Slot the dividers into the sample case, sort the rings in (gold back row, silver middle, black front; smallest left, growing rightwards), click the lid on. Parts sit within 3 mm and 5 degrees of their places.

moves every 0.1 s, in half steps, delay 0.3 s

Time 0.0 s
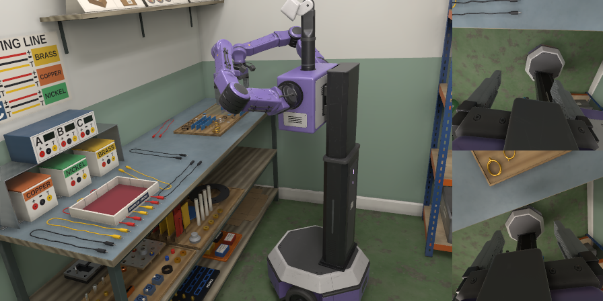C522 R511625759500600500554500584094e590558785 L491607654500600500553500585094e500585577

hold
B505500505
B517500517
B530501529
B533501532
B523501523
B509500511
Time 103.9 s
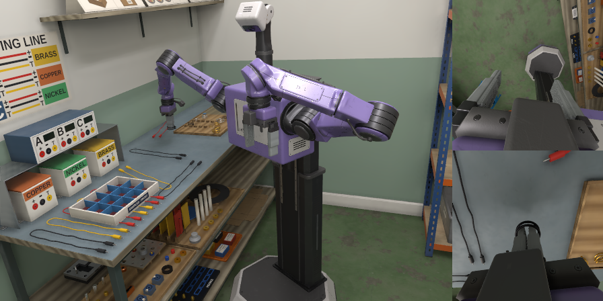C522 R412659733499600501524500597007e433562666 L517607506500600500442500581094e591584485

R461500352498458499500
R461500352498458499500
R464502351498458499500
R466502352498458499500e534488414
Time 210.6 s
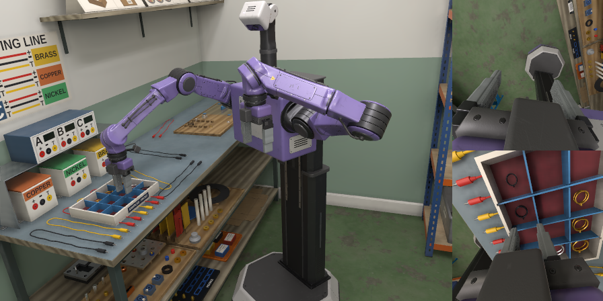C522 R390662568499600500412499548035e452571613 L515607514500600500447500585094e588584488

R518498648501528498500
R520500648501526498500
R519500650502526499500
R518500648502526499500
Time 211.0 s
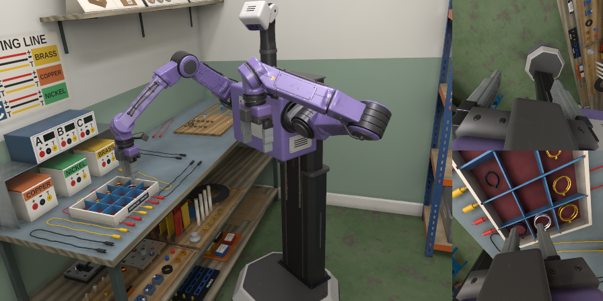C522 R393659591500600500420500560035e455557623 L515607514500600500447500585094e588584488

R518500648502528501500e513470548
R518500646500528500500e511474545
R518502646500528500500
R518500646501526498500
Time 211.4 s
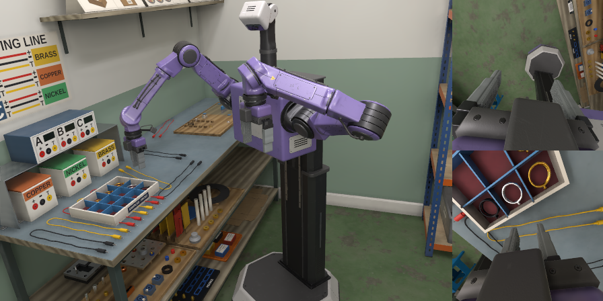C522 R396659615500600500430500572035e456549633 L515607514500600500447500585094e588584488

R518500648502526499500
R518500648502526499500
R520500646502528501500
R523500645502528501500
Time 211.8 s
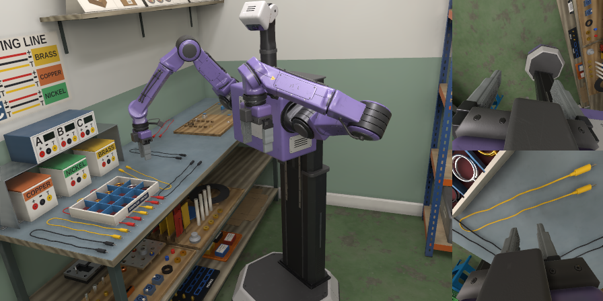C522 R398659639500600499442500581035e458545642 L515607514500600500447500585094e588584488

R527500644500528500500
R532500643500526500500
R539502641501526498500
R543502641502526499500
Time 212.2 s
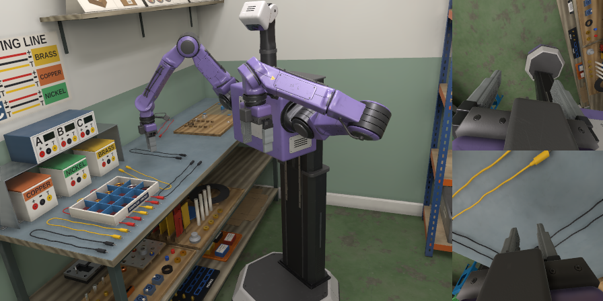C522 R401659663500600500455500589035e458543653 L515607514500600500447500585094e588584488

R548500638502526499500
R552500637502528501500e507504544
R559500635502528501500e498508529
R564500632502528501500e488512517
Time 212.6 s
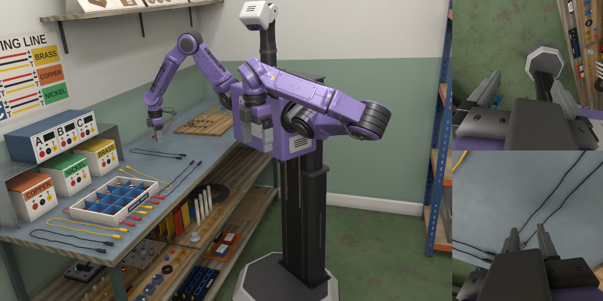C522 R406659686500600499469501595035e459542664 L515607514500600500447500585094e588584488

R567498631502526499500e484514518
R569498630502526499500e482518526
R569498630502526501500e480524532
R572500628500526500500e476528537
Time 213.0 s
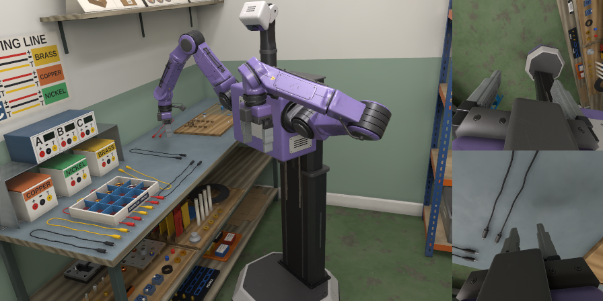C522 R415660708500600499484501599035e459543671 L515607514500600500447500585094e588585488

R572500628502526501500e478534546
R572500628502528499500e478538552
R572500628502528499500e482542559
R572498628502526499500e488544567
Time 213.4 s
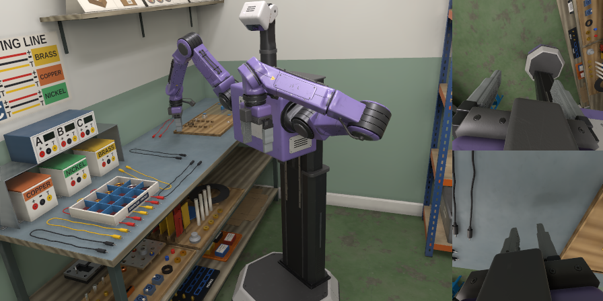C522 R426659729500600499499501600035e456547676 L515607514500600500447500585094e588585488

R572500628500526500500e489552570
R572502627500526500500e494558575
R571506624502526501500e494568575
R566510618502524501500e500570575
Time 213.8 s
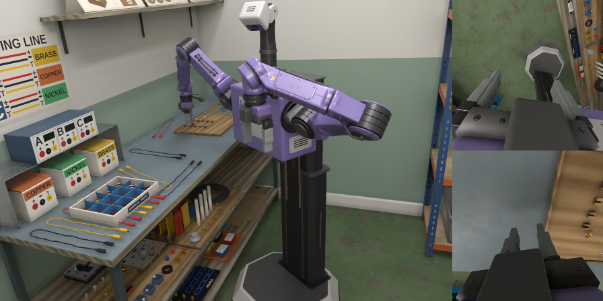C522 R436659747500600500513500599035e453553686 L515607514500600500447500585094e588585488

R561514608502524501500e500576569
R553520593502520499500e507572565
R542528574502516499500e507566552
R529538550502510501500e504558541
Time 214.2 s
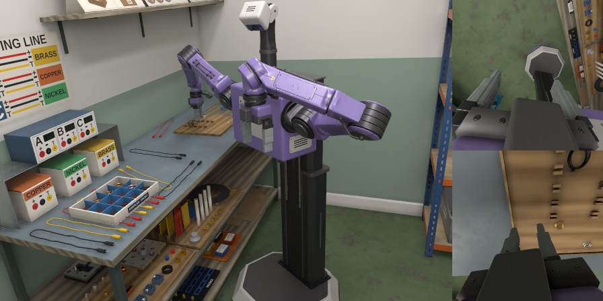C522 R449660771500600499529501596035e452563698 L515607514500600500447500585094e588585488

R516534530e498546527
R508524515
hold
hold
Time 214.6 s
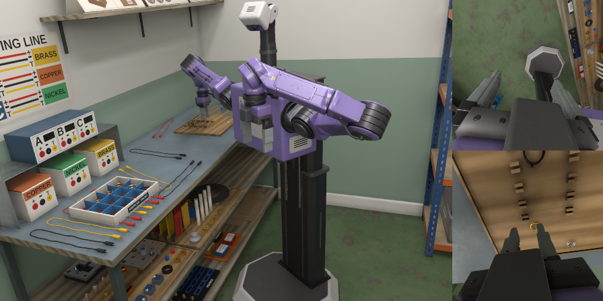C522 R456663783501600500537500593035e453575708 L515607514500600500447500585094e588585488

hold
R514514494
R526528491
R530540490
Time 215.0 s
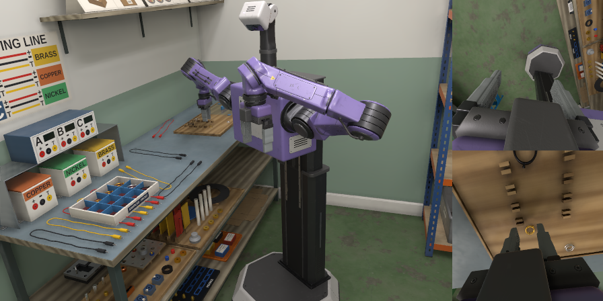C522 R458667786500600500539500592035e453578709 L514607514500600500447500585094e588584488

R523544492
R514540496
R505534497
R502522499
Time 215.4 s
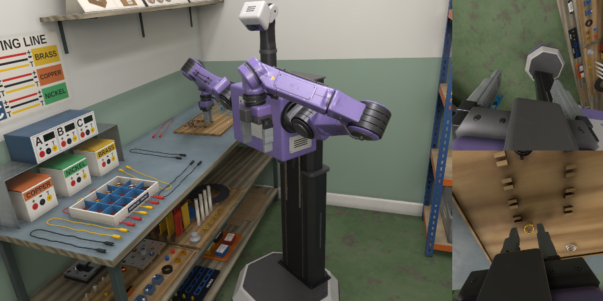C522 R461671785500600500539500592035e453579710 L514607514500600500447500585094e588584488

hold
hold
hold
R500500500500500500466
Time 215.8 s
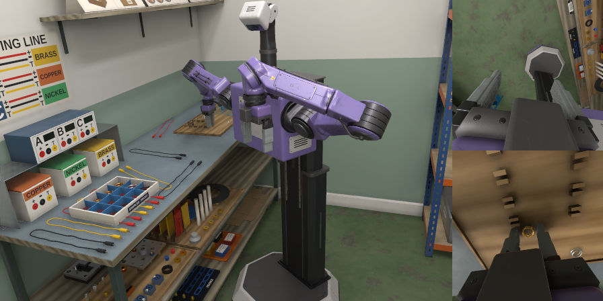C522 R462677784500600500539500592035e453581711 L514607514500600500447500585094e588584488

hold
hold
hold
hold
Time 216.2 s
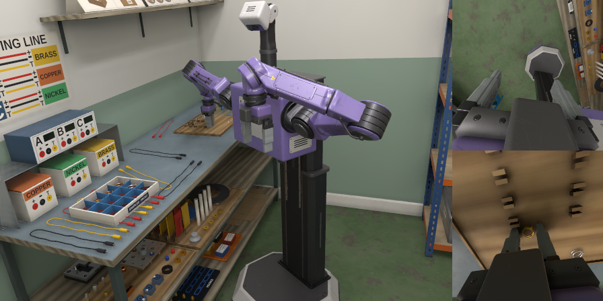C522 R462677784500600500539500592033e453581711 L515607514500600500447500585094e588584488

R501498498
R500492500
R500478500
R500462500
R497444497
R495430490
R482428478
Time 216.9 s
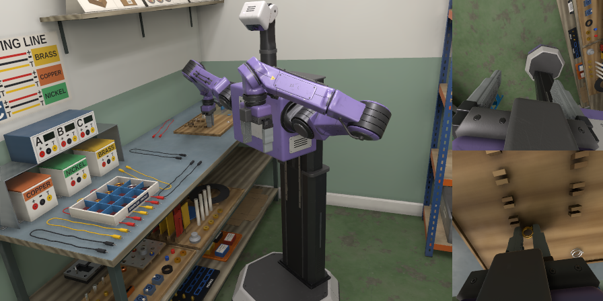C522 R462676784500600500539500592021e453581711 L515607514500600500447500585094e588584488

R473436465
R465454456
R463470451
R466484454498500499500
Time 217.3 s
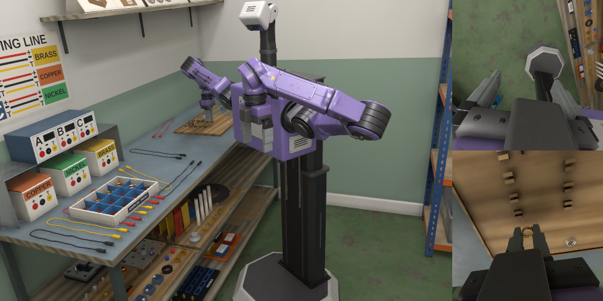C522 R461666783500600501539500592021e452575707 L515607514500600500447500585094e588584488

R470492462
R481498473
hold
hold
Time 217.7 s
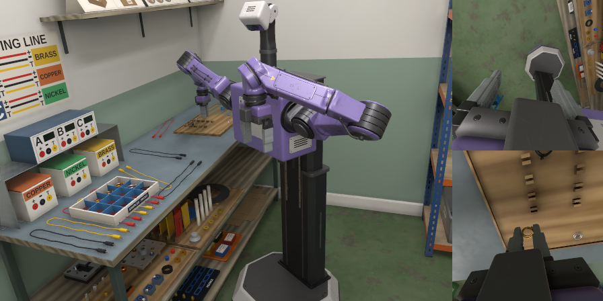C522 R456660776500600501539499592021e450569700 L514607514500600500447500585094e588584488

hold
hold
B500500505
B500500518
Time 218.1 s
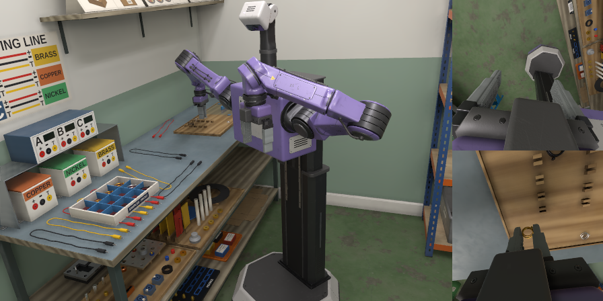C522 R453659772500600500539500592021e449567697 L515607514500600500447500585094e588584488

B500500531
R499498498 B500500535
R499498498 B500500524
B501500513
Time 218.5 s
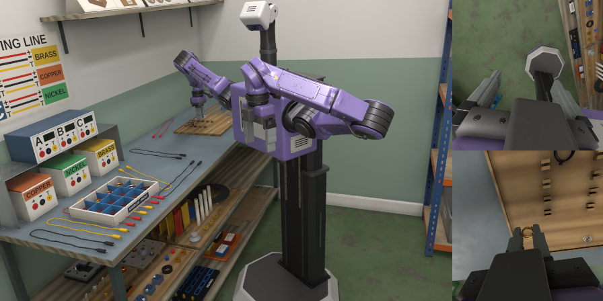C522 R450660771500600500537500593021e447567696 L516607514500600500446500584094e590584489

R501502502 B503500516
R499502502 B506500533
R496500499 L501500498 B508500550
B510501561
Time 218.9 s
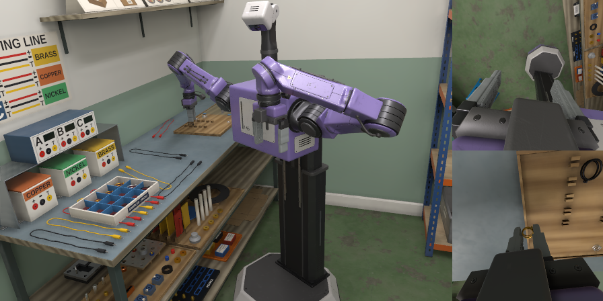C522 R438659762500600500530500596021e441567688 L525607511500600500439500580094e599585492

R497496495 B511501566
B511501564
B509501556
B507500544
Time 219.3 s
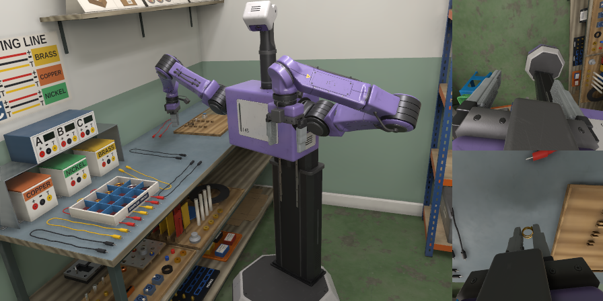C522 R414659742500600500515500599021e430567672 L538607507500600500428500569094e613585498

R501500502 B505500528
R503500503
R503500505 L498500501
R503502505
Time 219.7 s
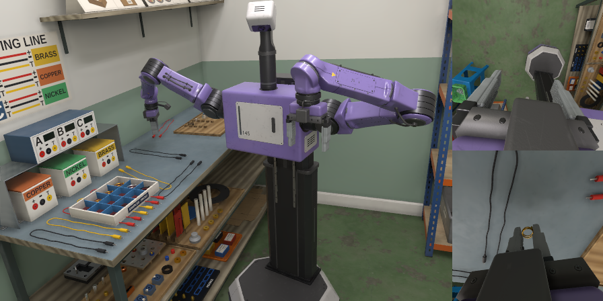C522 R394659719500600500500500600021e419567648 L551607505500600500419500558094e628585509

hold
hold
hold
hold
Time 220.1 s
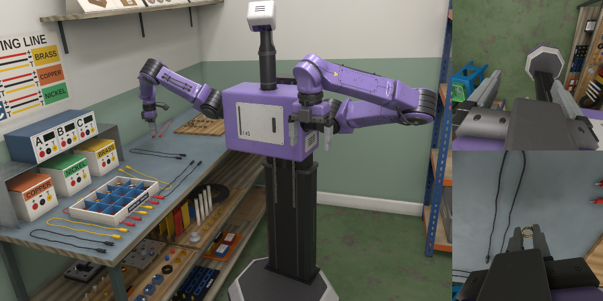C522 R392659716500600500499500600021e418567646 L552607505500600500418500557094e630584510

hold
R493500475500506500500
R485500445500512500500
R477498409500520500500
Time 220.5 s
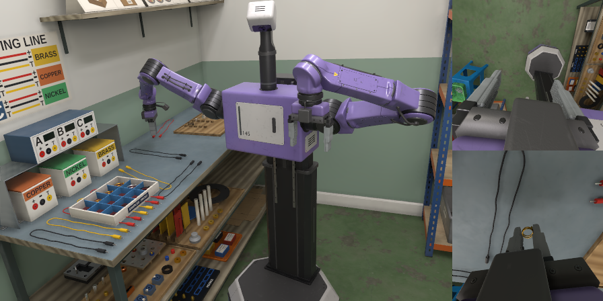C522 R392659717500600500499500600021e418567646 L552607504500600500418500557094e630584510

R472498387500524500500
R468498373500528500500e508476406
R467500367498528499500e511482403
R466500364498530499500e513486402
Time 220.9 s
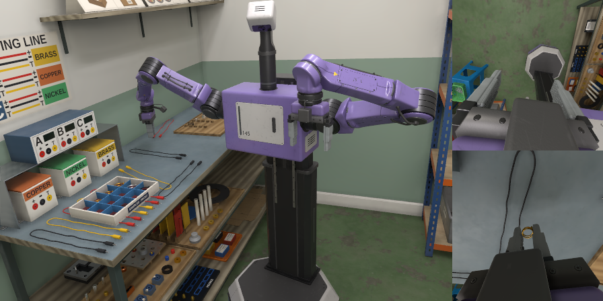C522 R391659710500600500504500600021e418565641 L552607505500600500418500557094e630584510

R467502362498530499500e518488405
R465500362498530499500e522490408
R467500362498530499500e527494412
R466500364498530499500e528498414
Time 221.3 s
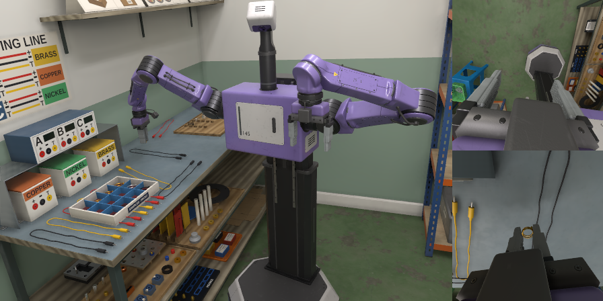C522 R385659686500600500522500598021e420561625 L552607504500600500418500557094e630584510

R467500362498530499500e531502419
R464500364498530499500e532504422
R464500364500530500500e533508426
R464500364500530500500e534510431
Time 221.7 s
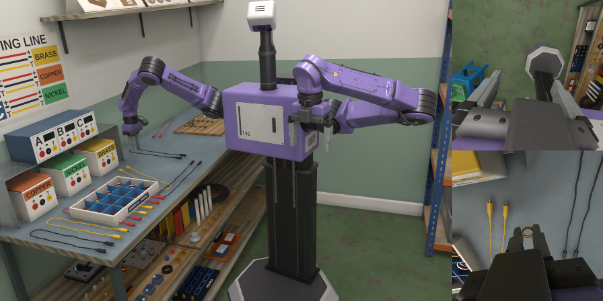C522 R379659664500600500539500592021e424560610 L552607504500600500418500557094e630584510

R467500362498530499500e534512437
R467500362498530501500e532514443
R467500362498530501500e529518446
R464500364500530500500
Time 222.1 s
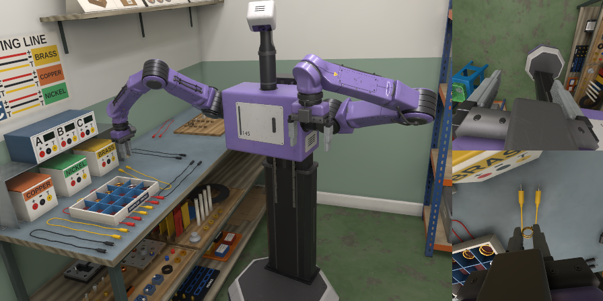C522 R374659641500600501554499584021e429562598 L552607504500600500418500557094e630584510

R464500364500530500500
R464500364500530500500
R466500364498530501500e515528463
R467500362498530501500
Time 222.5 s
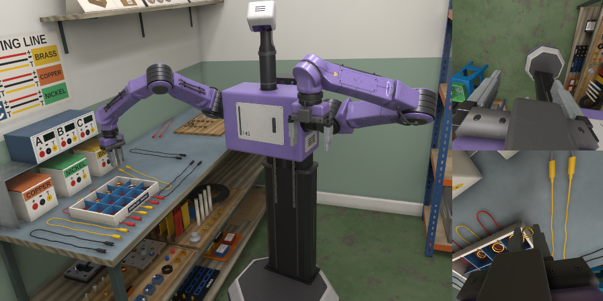C522 R369659622500600500566500575021e435564588 L552607504500600500418500557094e630584510

R467500362498530501500
R464502364500530500500
R466504364500530500500e491544481
R466508371500530500500e486550485
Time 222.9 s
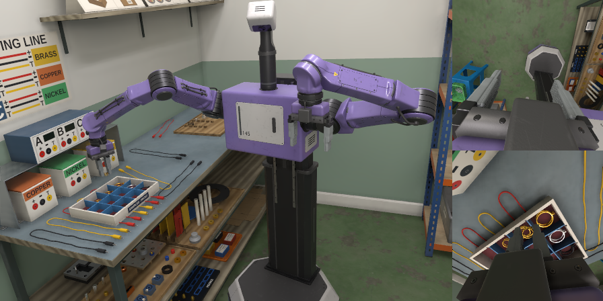C522 R362659597500600500579500562021e437569582 L552607504500600500418500557094e630584510

R470510378498528501500e483552488
R474516394498524501500
R477522411498520501500
R482530436498516501500
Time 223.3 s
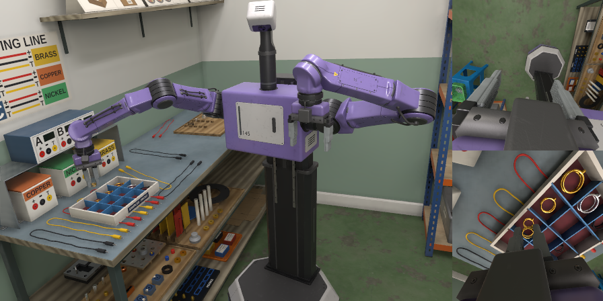C522 R357660575501600501588499547021e436576579 L552607504500600500418500557094e630584510

R486536456
R492528477499506502500
R497516491
hold
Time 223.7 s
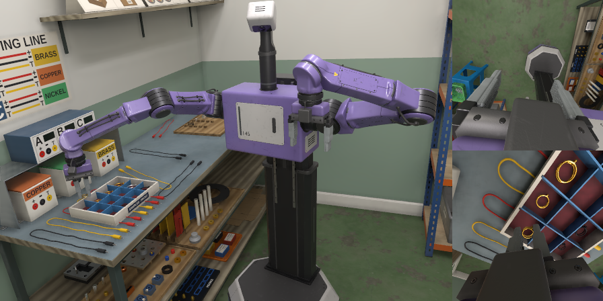C522 R354664561500600500593500537021e432584578 L552607504500600500418500557094e630585510

R500500500500500500500
hold
hold
hold
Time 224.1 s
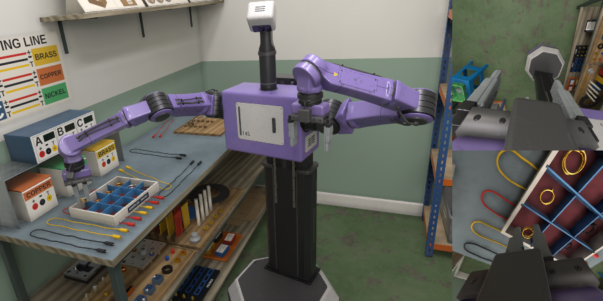C522 R353667559500600500593500536021e431587578 L552607504500600500418500557094e630584510

R499518502
R499534502
R499548502
R500552500
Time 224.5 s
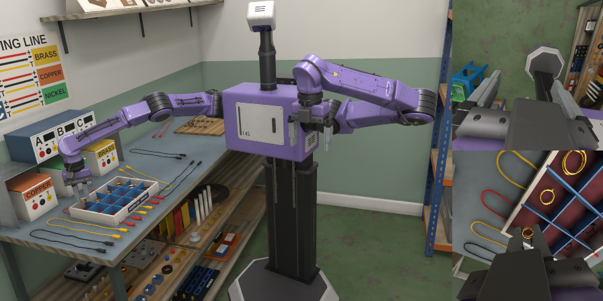C522 R353667559500600500593500536021e431587578 L552607504500600500418500557094e630584510

R500548500
R500538500
R500522500
hold
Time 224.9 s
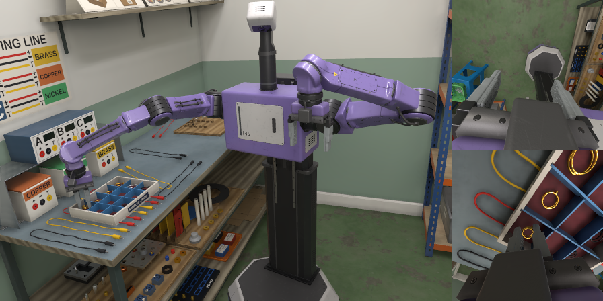C522 R353673559500600500593500536021e430591579 L552607504500600500418500557094e630584510

hold
hold
R500502500500500500510
R500502500500500500506
hold
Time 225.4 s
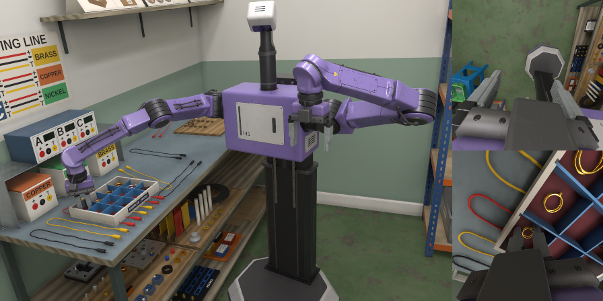C522 R353678559500600500593500536021e429594579 L552607504500600500418500557094e630584510

hold
R502492501
R500480500
R500464500
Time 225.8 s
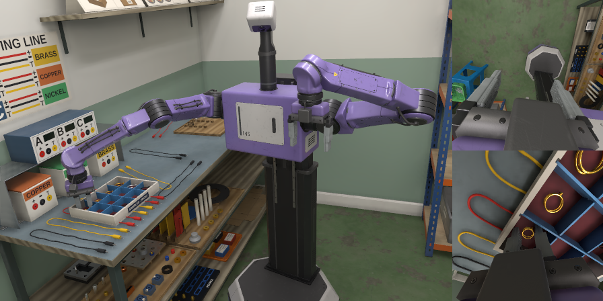C522 R353678559500600500593500536027e429594579 L552607504500600500418500557094e630584510

R500448500e509474497
R502434507
R504422520
R507426538
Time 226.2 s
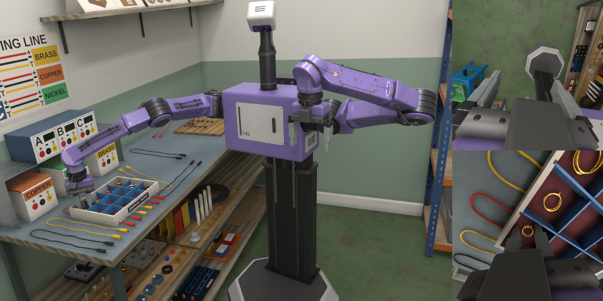C522 R353676559500600500593500536027e430592579 L552607504500600500418500557094e630584510

R512442558
R513464569
R513482569e515468500
R509492553
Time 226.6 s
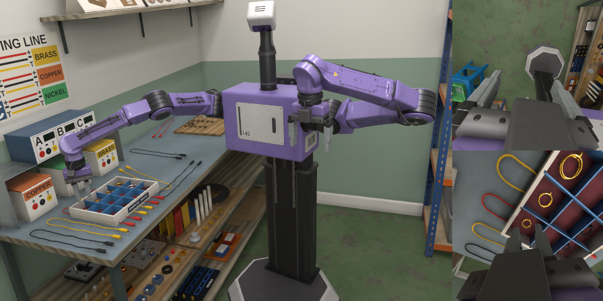C522 R353664561499600500593501536027e432584578 L552607504500600500418500557094e630584510

R507498533
hold
R501500504
hold
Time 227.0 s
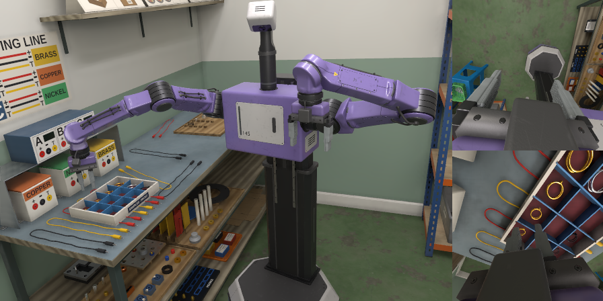C522 R355660571500600500593501536027e435578579 L552607504500600500418500557094e630584510

hold
B499500500
B490500505
B475500512
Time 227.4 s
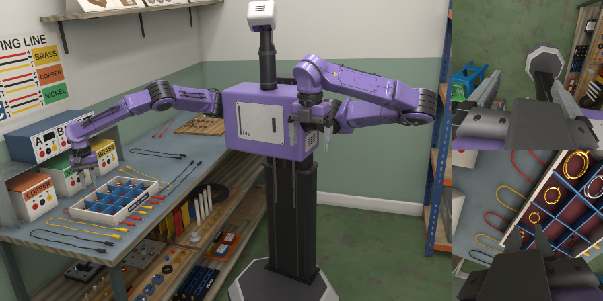C522 R356659573500600500593500536027e435577579 L552607504500600500418500557094e630584510

B461499519
B453499521
L508496509 B453499521
B462500516
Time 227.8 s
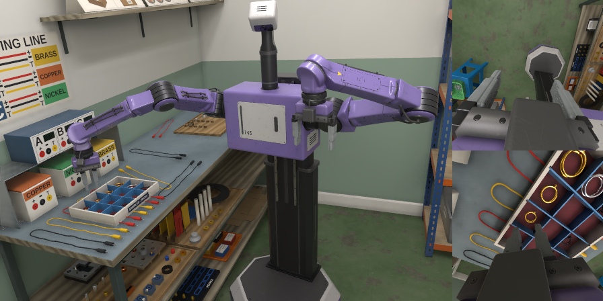C522 R360661573500600501592499538027e438578581 L558608509501600501416500555094e634584515

B478500510
B489500502
B487500495
B474500487
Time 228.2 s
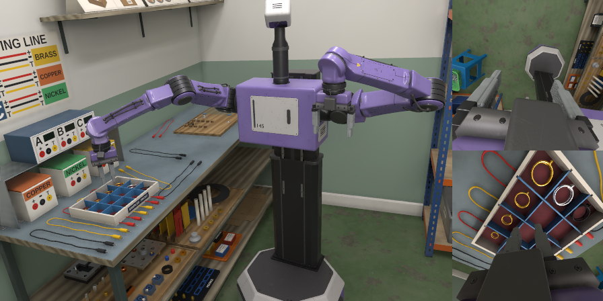C522 R373659580499600499590501543027e450577590 L575607528499600499413500550094e650584537

B460501480
B449501474
R506492514 L506494514 B442502472
B439502470
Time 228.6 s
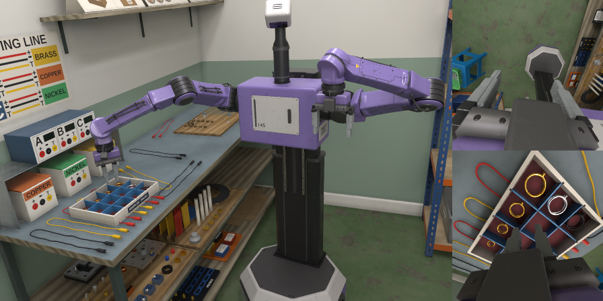C522 R375661588500600501591499541027e454578597 L575608531500600501414500552094e653584542

R499502498 B440502471
L497502495 B444502474
B452501478
B463501484
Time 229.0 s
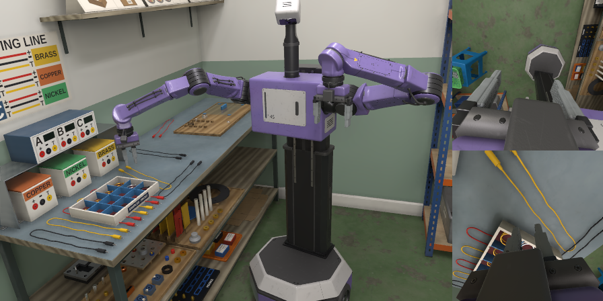C522 R386659627500600500594500533027e464577626 L581607553500600500419500559094e657584554

R500502494 L499502496 B477500490
R497504491 B489500497
B488500509
B476500522
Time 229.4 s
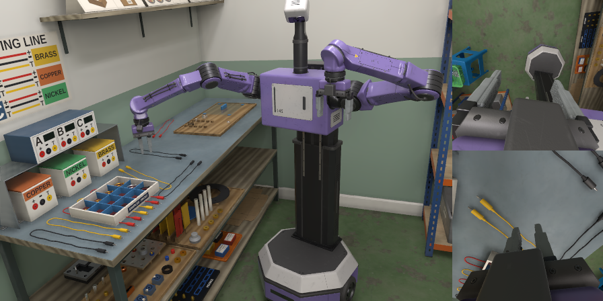C522 R396659654499600499596501527027e474577650 L586607568500600499423500564094e663584565

R505496504 L506498506 B466499530
B467499529
B478500518
hold
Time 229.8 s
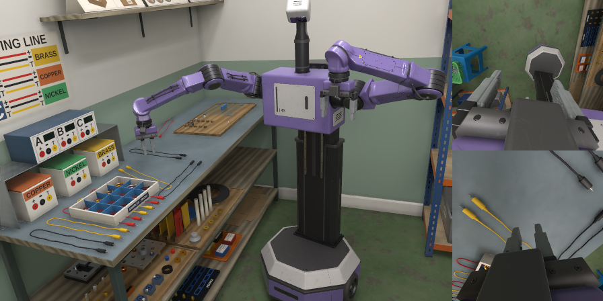C522 R400661651501600501595499531027e480577653 L593608571501600501421500561094e670584572

R486514490
hold
hold
hold
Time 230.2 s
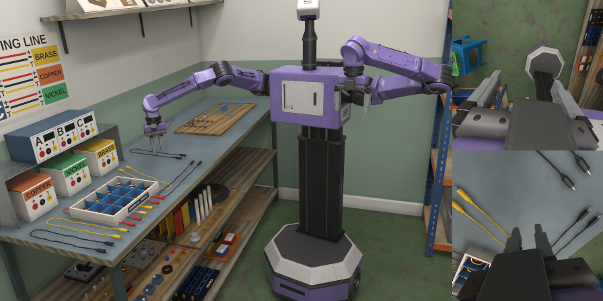C522 R409658651499600499594501535027e487577655 L606607581499600499418500557094e682585585

hold
hold
hold
hold
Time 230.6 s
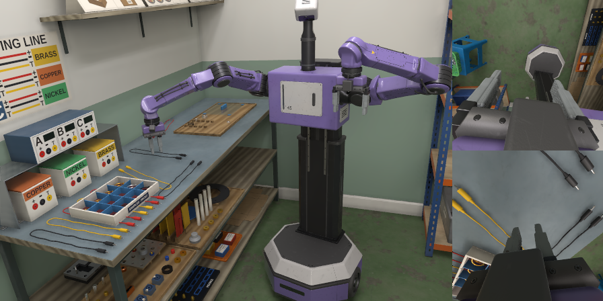C522 R408659650500600500594500535027e487577655 L604607580500600500418500557094e681584584

hold
hold
hold
R499502504500500500507
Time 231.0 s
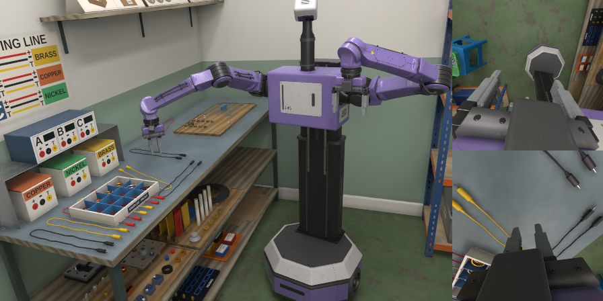C522 R407660650500600500594500535027e487577655 L603608579500600500418500557094e681584584

R504500528500504500500
R512498558500508500500
R520498594500514500500
R525498616500516500500e505472512
